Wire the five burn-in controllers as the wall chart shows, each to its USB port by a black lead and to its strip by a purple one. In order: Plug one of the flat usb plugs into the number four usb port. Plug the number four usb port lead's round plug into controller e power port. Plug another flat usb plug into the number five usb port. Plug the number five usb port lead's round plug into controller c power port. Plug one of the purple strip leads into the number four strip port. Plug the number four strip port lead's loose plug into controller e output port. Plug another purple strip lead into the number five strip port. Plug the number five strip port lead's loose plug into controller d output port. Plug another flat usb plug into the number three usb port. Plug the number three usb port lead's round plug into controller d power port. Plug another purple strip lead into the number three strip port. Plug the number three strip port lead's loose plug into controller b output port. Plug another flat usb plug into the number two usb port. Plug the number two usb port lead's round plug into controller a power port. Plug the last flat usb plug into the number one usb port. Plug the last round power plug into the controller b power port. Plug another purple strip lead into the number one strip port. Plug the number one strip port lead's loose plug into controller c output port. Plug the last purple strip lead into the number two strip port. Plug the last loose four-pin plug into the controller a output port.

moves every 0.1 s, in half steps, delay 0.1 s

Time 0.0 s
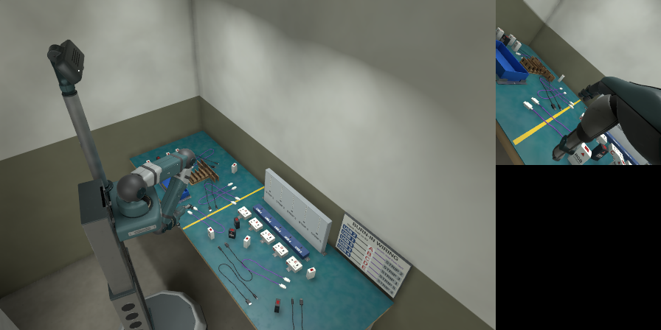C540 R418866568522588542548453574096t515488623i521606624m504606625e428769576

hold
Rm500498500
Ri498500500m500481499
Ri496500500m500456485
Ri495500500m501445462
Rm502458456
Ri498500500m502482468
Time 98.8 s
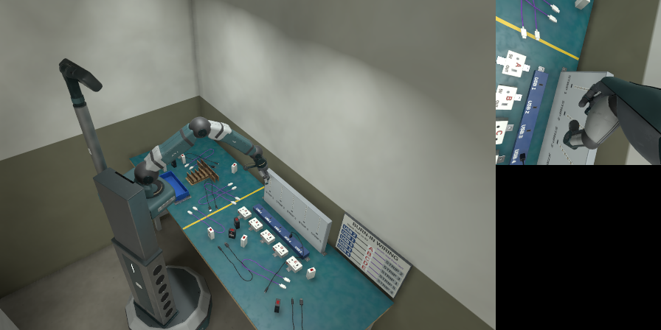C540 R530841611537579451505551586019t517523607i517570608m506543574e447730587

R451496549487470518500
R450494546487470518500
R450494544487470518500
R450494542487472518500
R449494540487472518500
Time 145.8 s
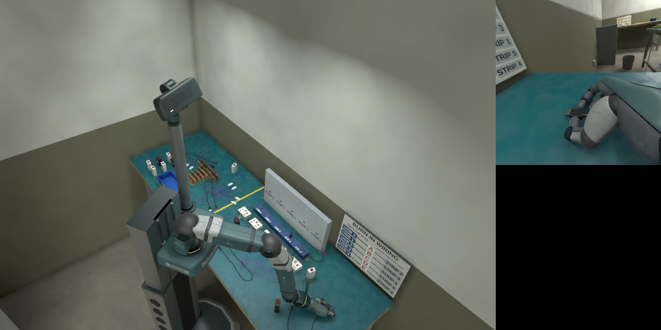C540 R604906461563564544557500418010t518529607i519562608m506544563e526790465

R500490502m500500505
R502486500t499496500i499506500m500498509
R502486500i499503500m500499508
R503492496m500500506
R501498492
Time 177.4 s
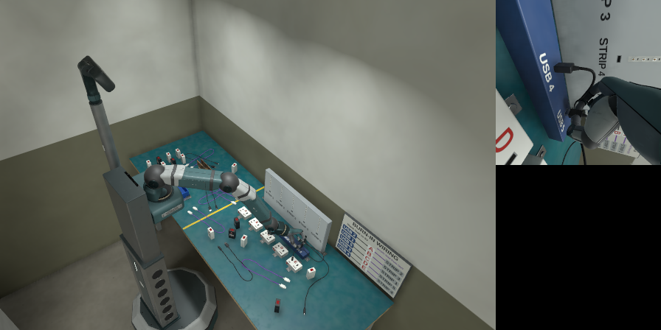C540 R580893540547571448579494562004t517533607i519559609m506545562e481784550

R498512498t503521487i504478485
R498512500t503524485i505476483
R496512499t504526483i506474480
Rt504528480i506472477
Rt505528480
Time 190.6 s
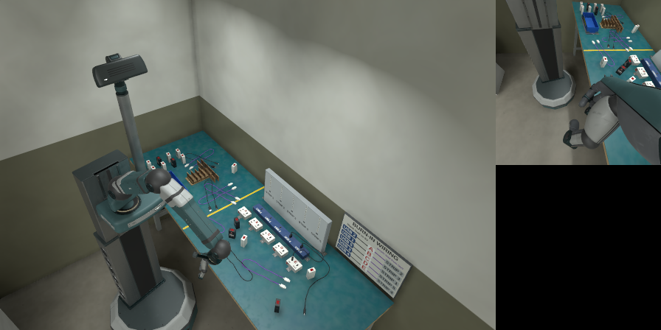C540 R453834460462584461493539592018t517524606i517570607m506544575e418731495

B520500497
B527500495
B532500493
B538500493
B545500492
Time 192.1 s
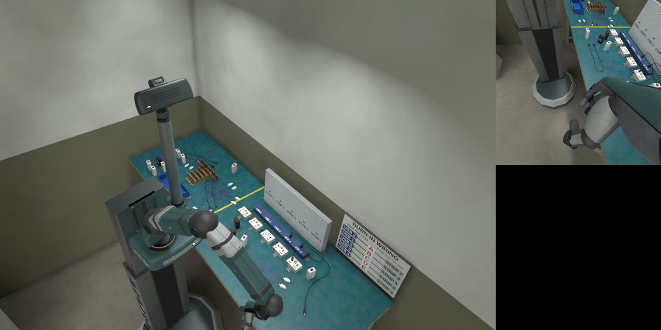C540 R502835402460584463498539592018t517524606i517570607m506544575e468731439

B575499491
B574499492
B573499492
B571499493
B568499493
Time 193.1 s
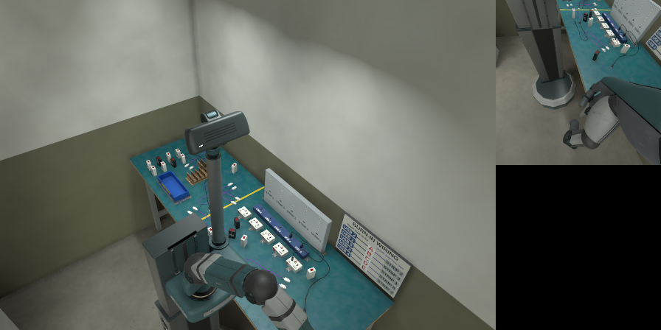C540 R547835340457584466504539592018t517524606i517570607m506544575e517731378

R500498502 B540500496
B534500495
B527500496
B520500497
B513500499
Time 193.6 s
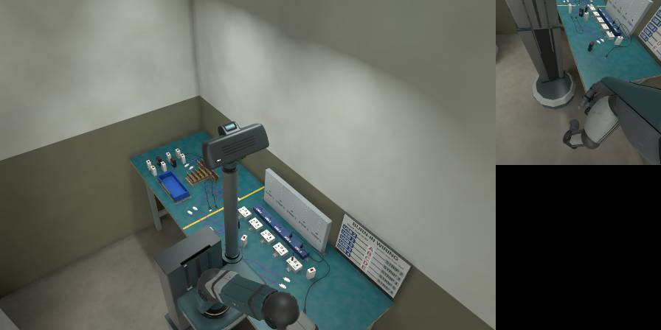C540 R557835324457584467505539592018t517524606i517570607m506544575e527731364

B507500500
B502500503
B501500511
B502500522
B504500533
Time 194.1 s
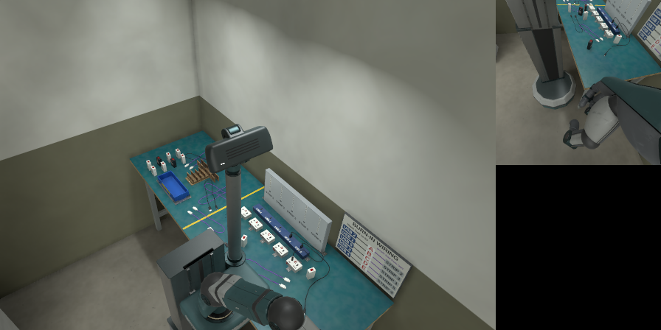C540 R560834324457584466505539592018t517524606i517570607m506544575e529731363

B505500542
R502500502 B506500551
B506500559
R502500502 B507500566
R502500502 B508500571
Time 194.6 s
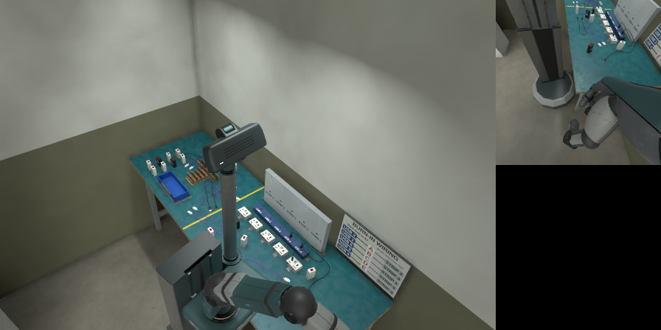C540 R579834340464584459487539591018t517524606i517570607m506544575e542731376

B509500577
B509500581
B510501583
B510501584
R500500500 B510501584
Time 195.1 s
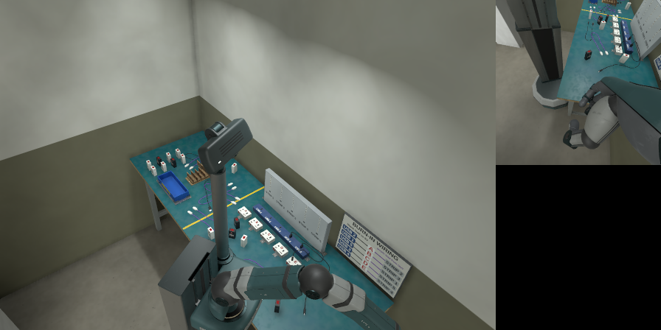C540 R599834369476584451465539585018t517524606i517570607m506544575e554731392

B509501581
B509501578
B508500573
B508500567
B507500561
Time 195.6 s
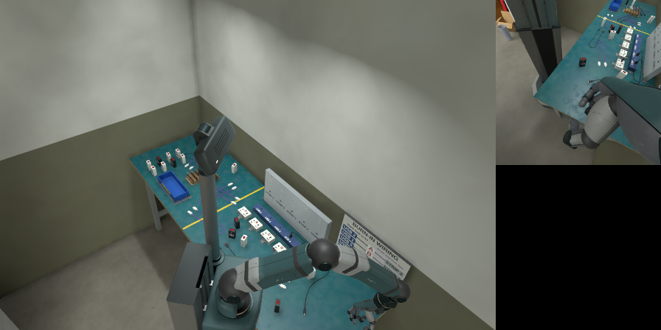C540 R613834409492584446440539570018t517524606i517570607m506544575e563731419

B506500554
R500500498 B505500545
B504500535
R501500496 B503500525
B502500514
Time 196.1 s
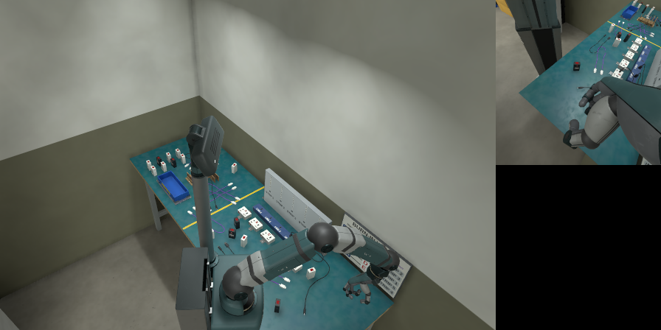C540 R615834432501584445429539559018t517524606i517570607m506544575e564731431

R499500496
R501500496
hold
hold
hold
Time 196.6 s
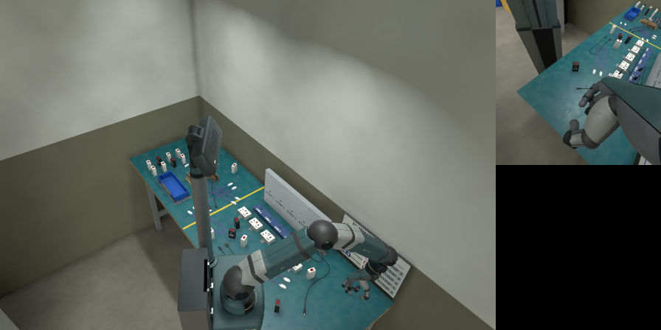C540 R615834433502584446428539558018t517524606i517570607m506544575e565731432

R493508507499498504500t500501500i500499500
R485516516499496508500t500506499i500495499m501500498
R473530530496492512500t500503500i500498500m500500499
R463544542495488517500t500507498i501493498m500500497
R449558552494484523500t500498501i500501501m500500501
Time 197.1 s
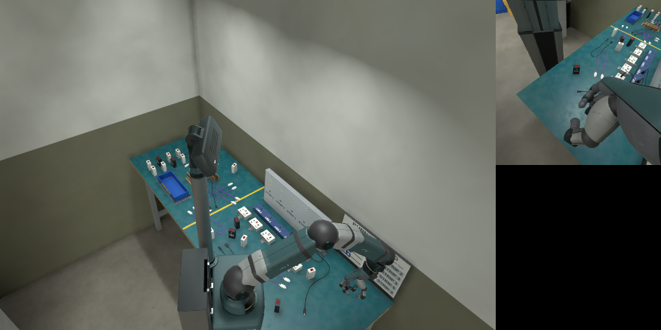C540 R612838436500583444425536555013t517528606i517567607m506544573e566734435

R440566555491482527500
R434570554491480527500
R433572552489480529500
R431572547487480528500t500499500
R430574541488480526500
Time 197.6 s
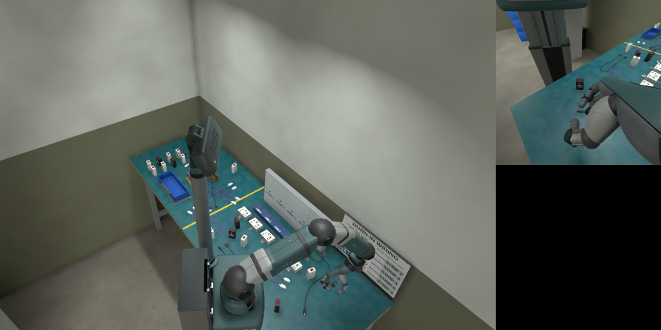C540 R594857452490576436409519537015t517526607i517568608m506544574e569754453

R431574535488480526500
R436574530488482524500
R447576524489486518500
R463578516492490513500
R479580507495494507500
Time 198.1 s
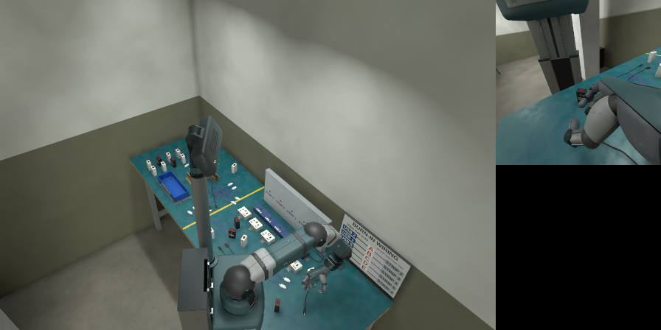C540 R578876461486566426402502521016t517526606i517568608m506544574e567777465

R492580501
R498574500
R498562500
R498546500
R500528500
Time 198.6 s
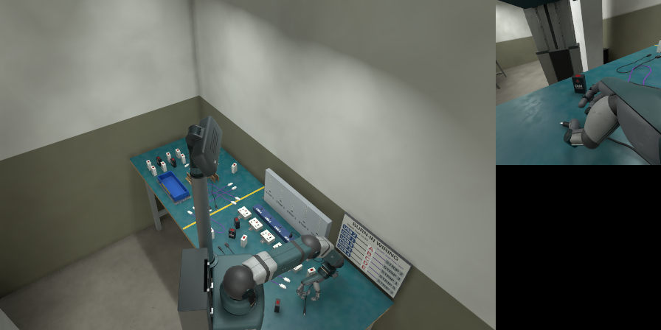C540 R575894461485564424402500519016t517526606i517568608m506544574e565796465

R500514500
hold
hold
hold
R499502494
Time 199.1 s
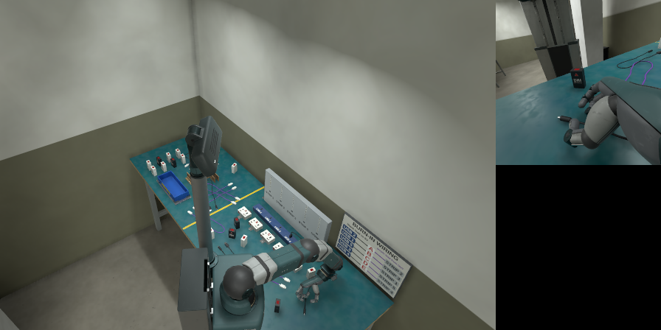C540 R575897461486564425402500519016t517526606i517568608m506544574e565798465

R494506487500502500500
R490512476500504500500
R487518469500506500500
R487520469
R488522476500504500500
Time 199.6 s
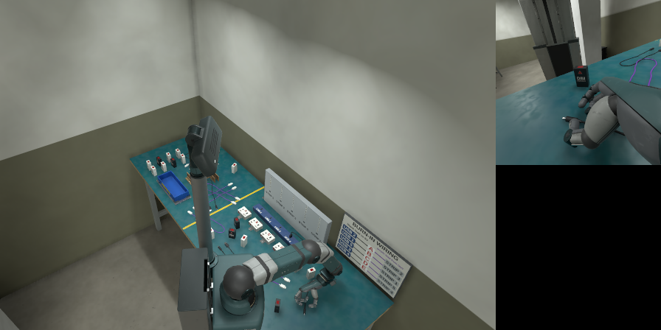C540 R573900456483564425402500522016t517526606i517568608m506544574e566798463

R490522484
R495522493
R498518498
R500512500500500500500
hold
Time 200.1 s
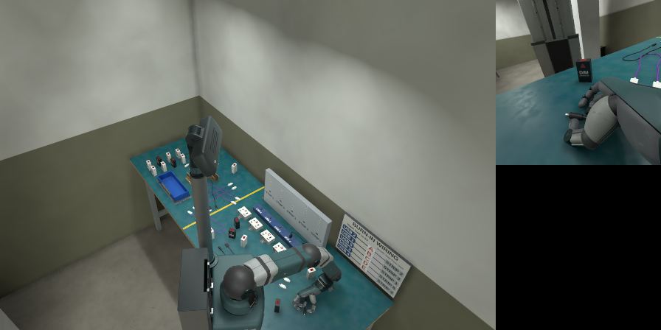C540 R571905453482564425403500523016t517526606i517568608m506544574e566802461

hold
Rt500505500i500495500
hold
Ri500495500
Ri501495500
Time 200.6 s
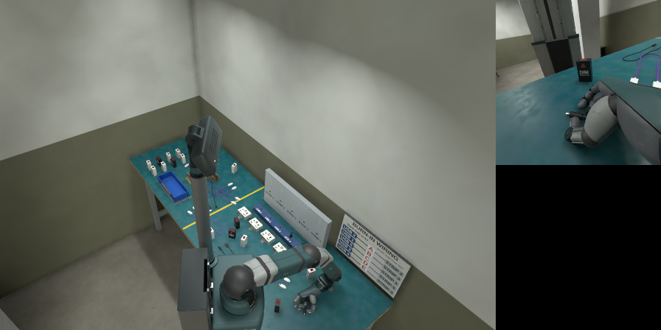C540 R572905453482564426403500523010t517530607i518564608m506544575e566802461

Ri501495500
Rt500502500i501495500
Rt500503500i500495500
Rt500504500i500495500
Rt500504500i500495500
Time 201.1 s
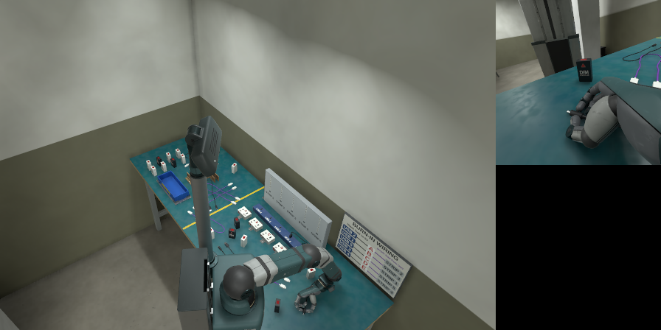C540 R572905453482565426403500523003t518533607i518557608m506544575e566802461

Rt500499500i500497500
Rt500501498i500498498m500500499
Rt500503497i501496497m500500497
Rt500506497i501495497
Rm500500497
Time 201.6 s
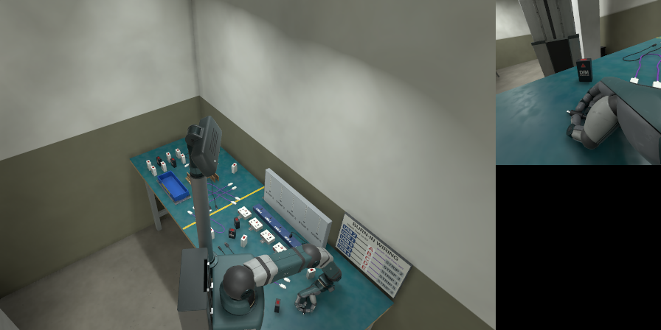C540 R572905453482565426403500523001t518534606i519555608m506544573e566802461

Rt500505498i501494497m500500497
Rm500500497
Rt500506498m500500497
Ri501493497m500500497
hold
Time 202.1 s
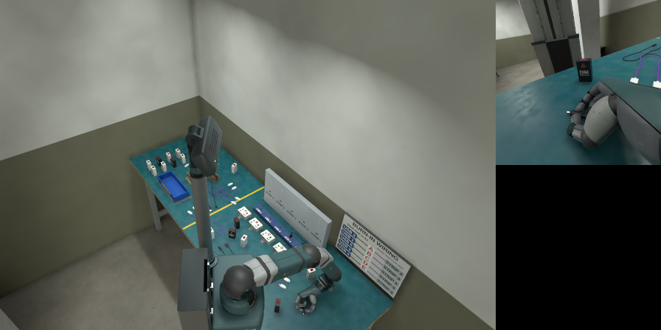C540 R572906453482564426403500523001t518534606i519555608m506546570e566802461

hold
Rm500500497
R500496500
R500488500
R500480500m500500497
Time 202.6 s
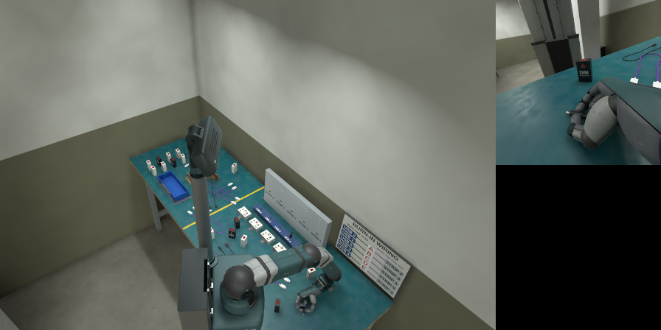C540 R572904453482564426403500524001t517534606i519555609m506546567e566800461

R498476500t501504499i501495498
R500472500t501503499i501496498m501499498
R500474500m500498501
R500482500
Rm500499502
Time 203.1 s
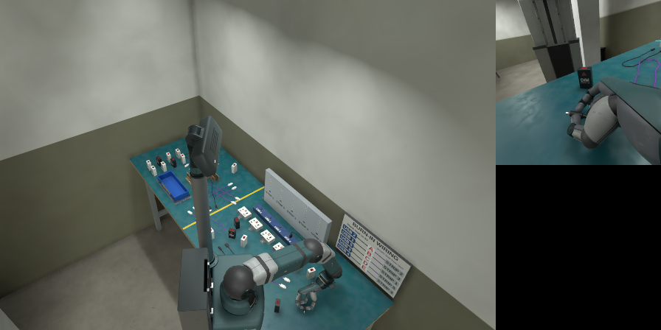C540 R571899453482564426403500523000t518534607i519555609m506544565e567794462

hold
hold
R500492498503500496500t500506497i501493496m500500501
R500480498505500493500t501511495i502489493
R498460500509500485500t502514493i503486491m500501499
R498444500511500480500m500501498
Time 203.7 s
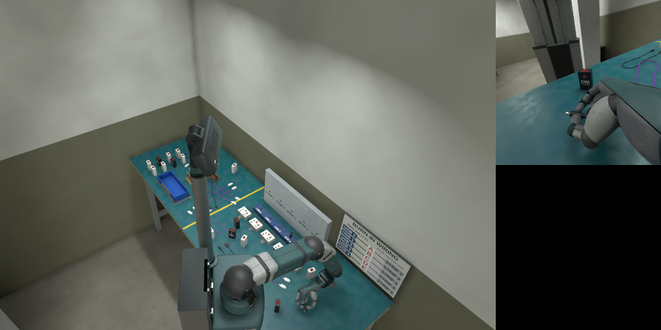C540 R571896453485567427403503524000t517534606i519555609m506544567e568784462

R498428498516500474500t502516491i503485489m500500497
R498420498519500471500t503518489i504482487m500500497
R498424500517502470500t503521487i505480484
R501436504515504470500t504523485i505478482
R504452511511508467500t504526482i506476479
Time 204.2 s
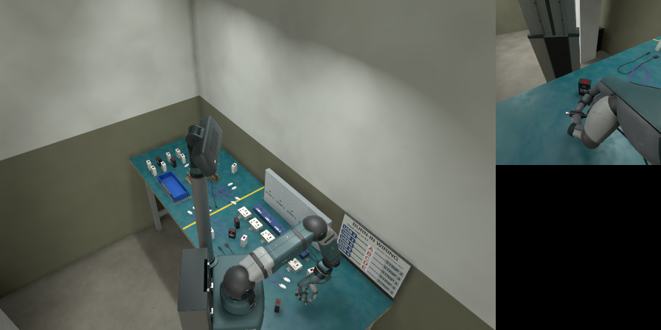C540 R571878454503578438406524526000t517535606i519555609m506545563e564750460

R507464517511510467500t505528480i507474477
R507472521509512469500
R508476524511514469500t504524483i506476480m500501499
R509478522511516469500t504521486i505479483m500501498
R509478522513516470500t503517490i504482487m500501498
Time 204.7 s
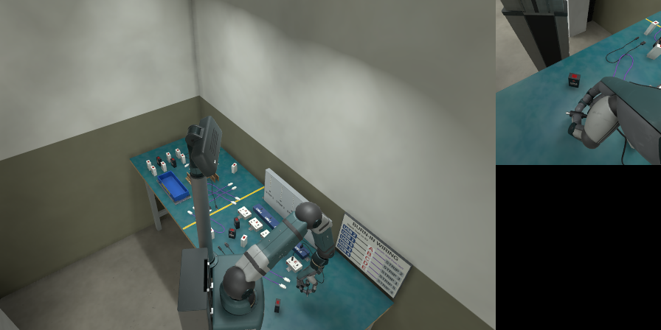C540 R574869460521580444421547538000t517535607i518555610m506545562e555734458

R508478524515516470500t502514492i503485489
R508478524517516470500m500500501
R508480524517516472500
R506480523519516473500
R506478525519516473500
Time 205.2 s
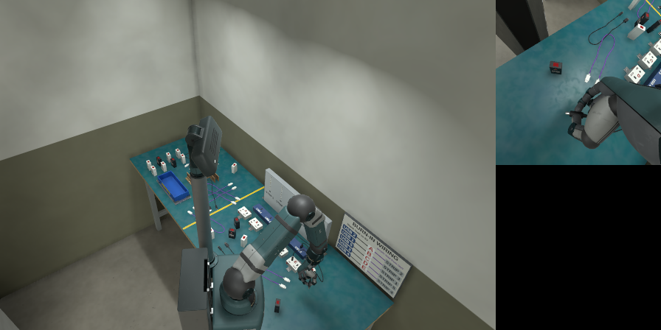C540 R576864467534580451442559556000t517535607i519555610m506546562e547724456

R506478525520516475500
R508478526522518475500
R508480526522518475500
R506480523524518478500
R506480523524516478500t503514492
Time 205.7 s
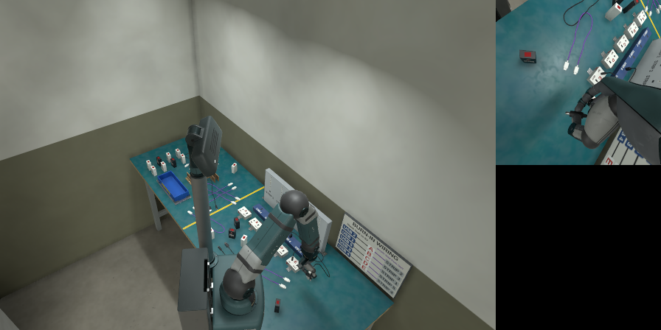C540 R579858474545580460467557575000t517535607i519555610m506546562e541717454

R506480523526516480500
R508480524526516480500
R508480524527516482500
R508480524529516483500
R506480523529516483500
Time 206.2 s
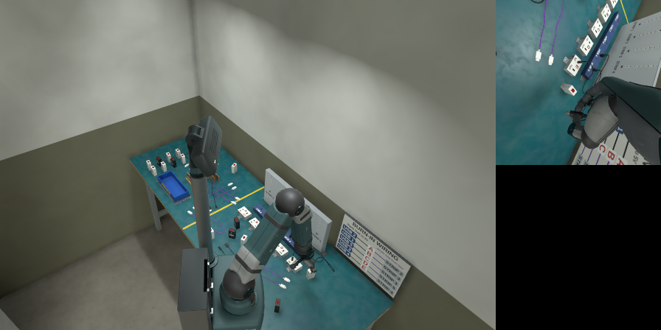C540 R581853480554579470489542590000t517535607i519555610m506546562e538714452

R506480523529514483500t503515491i503484488
R506480525531512485500
R506482525531512485500i503484489
R506482525531512485500t503517491i504483488
R503484529531510487500t503519488i505481485
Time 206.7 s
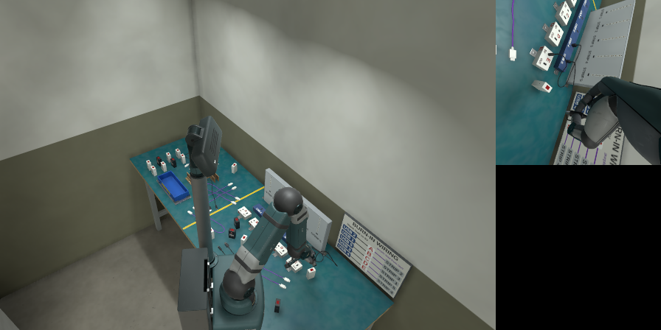C540 R583848487562576484505516599000t518535607i519555609m506546562e537715454

R497488540526504490500t503522486i505479483
R493494558519496493500t504524483i506477480
R483502576513488496500t504524484
R473508589507482497500t503520487i505480484m500500499
R464510595502478498500t503516491i504483488
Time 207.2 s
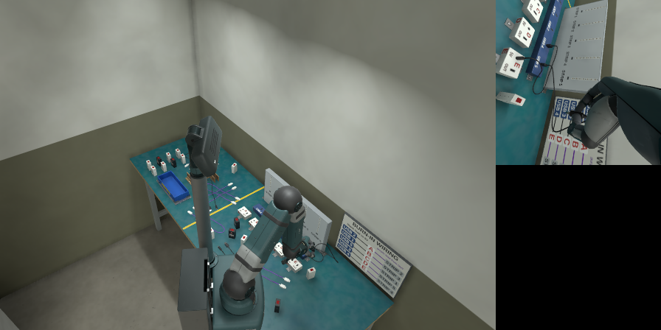C540 R582846502567574499504498600000t518535607i519555609m506546562e536719462

R455510600502478500500t502518489i504482486
R447512599502478500500t503521487i505480484m500500501
R443512598500478500500t504523485i506478482
R440512595500478500500t504525482i506476479
R434510592500478500500t505527480i507474476
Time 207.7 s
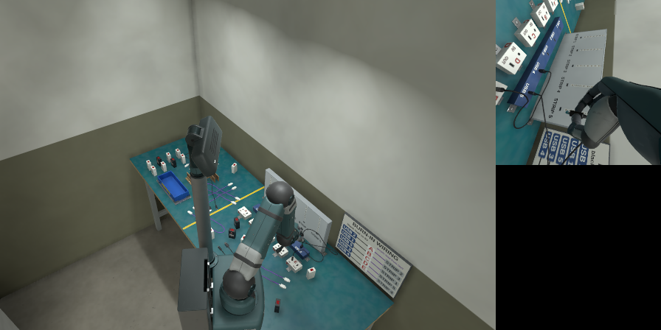C540 R571849528567573513484497599000t518535607i518555609m506546562e529724473

R428510590502478500500
R425510587502478500500
R423510583500480500500t504527480
R420512578500480502500
R415510575500480502500
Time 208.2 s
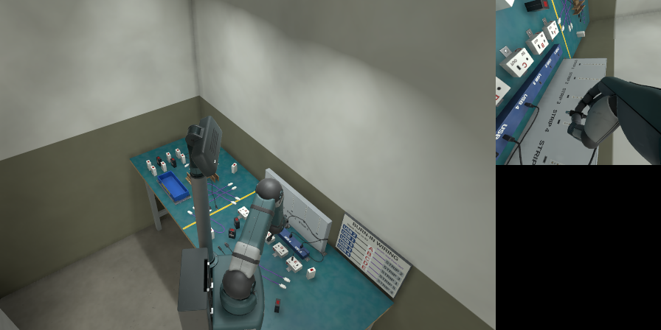C540 R553852551563573525466497594000t518535607i518555609m506546562e520730482

R413514571500480500500
R423524560502482500500
R435540548502486500500
R452562531502490500500
R469580517
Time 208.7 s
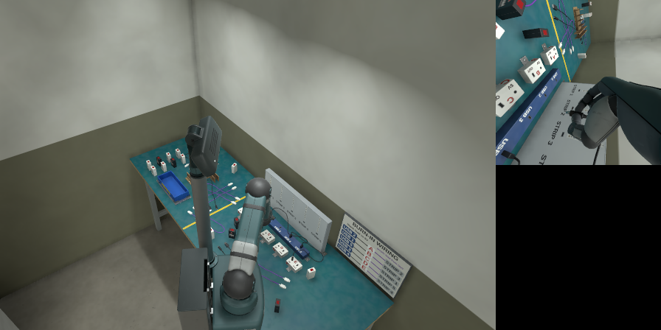C540 R535859567559573534452497588000t517535607i518555610m506546562e512740491

R485590508500498500500
R493588503
R496580499
R496568499
R498552500t504526481i507475477
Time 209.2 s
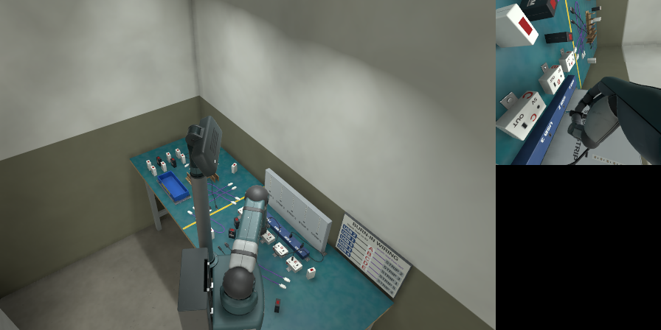C540 R532881568558574535451497587000t517535607i518555610m506546562e513759498

R498540500500500500500t504523484i506477480
R498528500t503520487i505480483m500500499
R498518498t502516490i504483487m500500498
Rt502513492i503485489m500500499
hold
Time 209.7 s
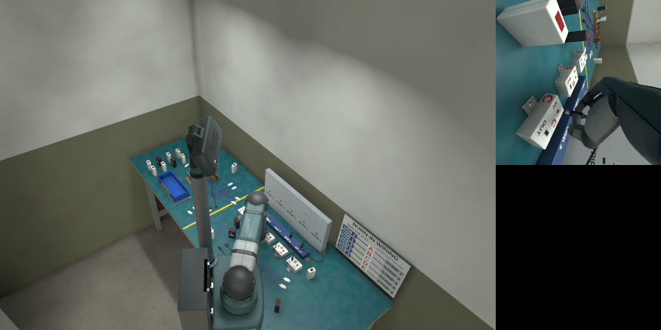C540 R532890568558574535451497587000t517535607i519555609m506546561e513765500

hold
hold
R500500500507498497500m500500501
R500502500513496492500
R500502498518494489500
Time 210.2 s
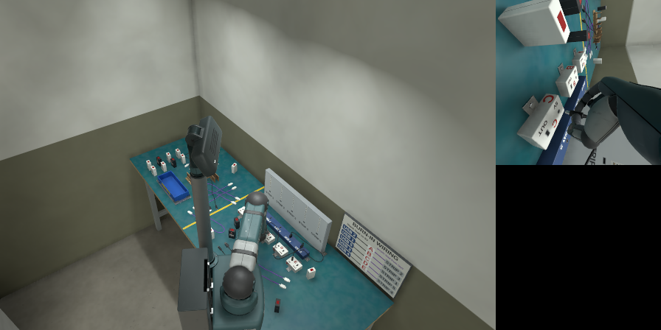C540 R532890568559572538450495586000t518535607i519555609m506546561e513767500

R500502498520494487500
R500502498520496487500
R500504498516496490500t502515492i503484489
R500502500509498493500
Rt502514493i503485490
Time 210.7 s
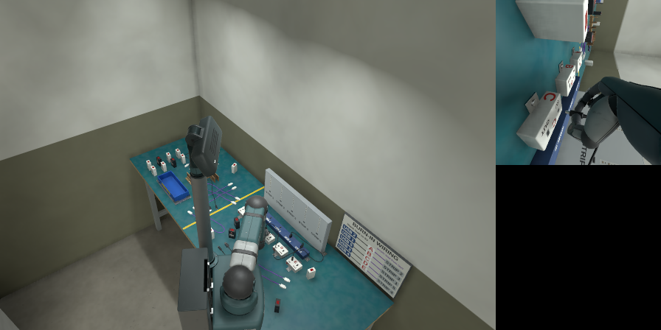C540 R532890569563559550446488583000t518535607i519555609m506546562e513773501

hold
hold
R500502500498500500500
R500506500494500499500
R500510500492500501500
R500512500492500501500
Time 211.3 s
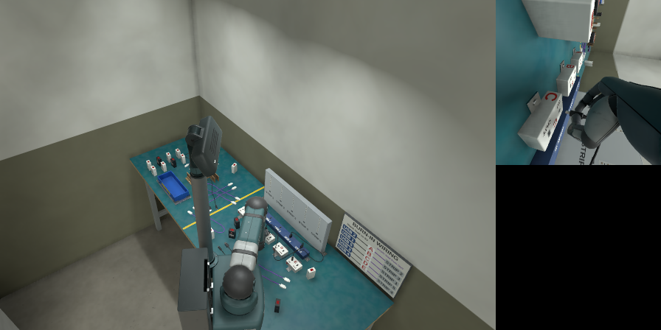C540 R532891569564559550445489583000t518535607i519554609m506546562e513774501

R500510500
R498508500498500500500
R498506500
R500506498
R500508498
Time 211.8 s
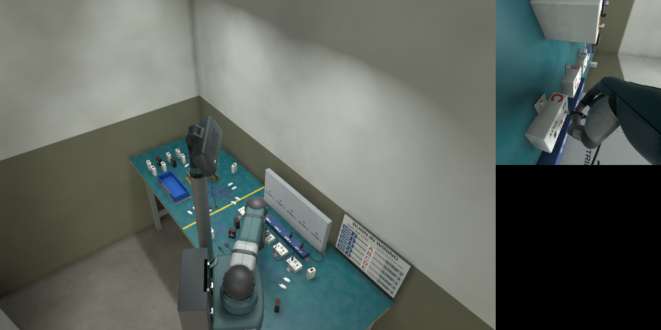C540 R532893569563561548445492583000t518535607i519554609m506546562e513775501

R500508498
R500508498t502517490i504483487
R500508498t503520488i505481485m500499501
Rt503522486i505479483
Rt504524484i506477480
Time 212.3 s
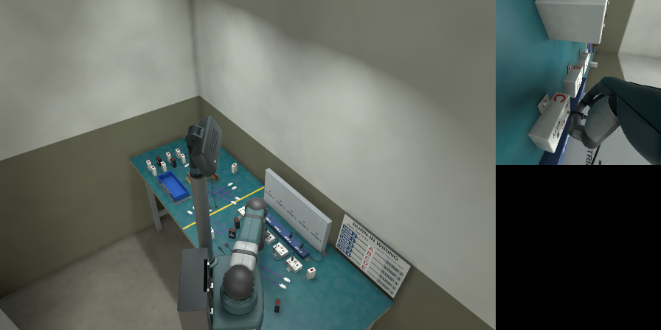C540 R532894568564561548445492583000t517535607i519555609m506545562e513776501

Rt504526481i506475477
Rt505527480i507474476
hold
R500508498
R500510498
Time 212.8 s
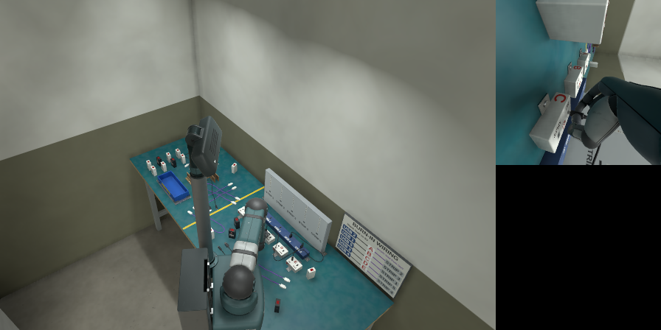C540 R532894568564561548445492583000t517535607i519555609m506545563e513776501

R500514498
R500516498
R500520498
R501522496
R503520496
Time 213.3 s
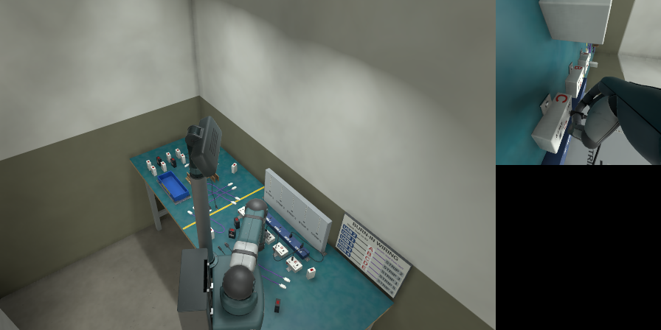C540 R532896568564560548445491583000t517535606i518555609m506545563e513778501

R503520496
hold
hold
R500516498
R500512498
R500508498
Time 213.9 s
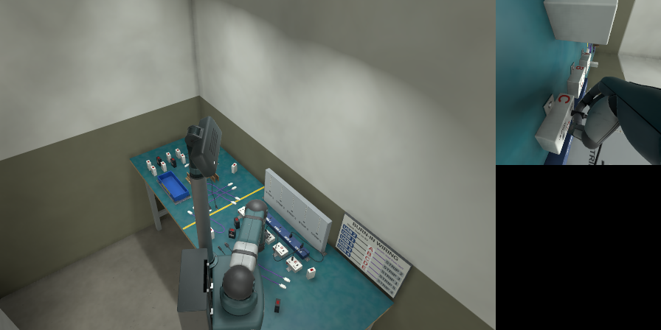C540 R532896568564560548445491583000t516536606i518555610m506545563e513778501

R500506498
R500504498
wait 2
Rt502515492i503485490
Rt499500500i500499500
Rt500498500i500502500
Rt500495501i499504500
R502504498t501490500i499512499m500499503
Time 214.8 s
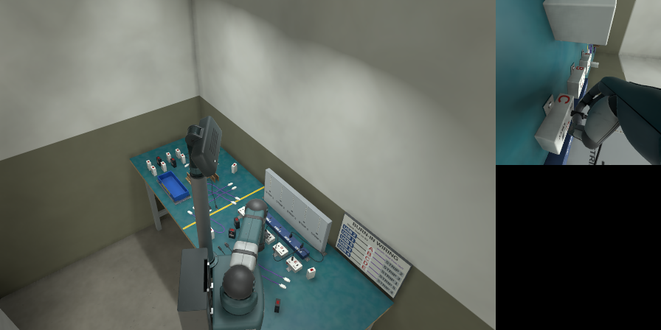C540 R532896568563561548445492583001t516535606i518557610m506545563e513778501

Rt500487500i498517498m500499506
R502500498t500492500i499512498m500500506
R500498500t500497500i499504499m500500506
Rm500500506
Ri500498500
